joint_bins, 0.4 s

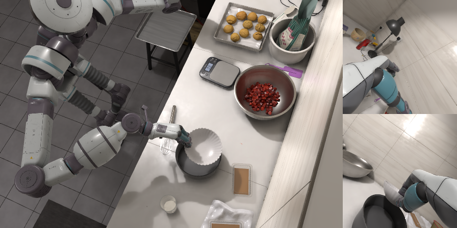R joints 114 70 -85 129 19 -55 74, 754 -239 176, 57 4 -82, 81 14 57, 0, tips 20 50 152, 27 67 154, 6 68 155. L joints 71 44 12 133 33 -93 118, 683 406 460, 87 -47 -10, -45 -87 17, 119, tips 21 13 152, 30 -130 154, 6 -130 154. Torso joints 365. Camera 1028 -696 1581, -25 36 -90, 91 39 -9

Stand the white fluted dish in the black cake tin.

125 134 130 130 127 133 134 0 128 128 128 127 129 129 128 128 128 129 128 128 129 128 127 128 255 128 128 128 128 128 128 128 128 128 128
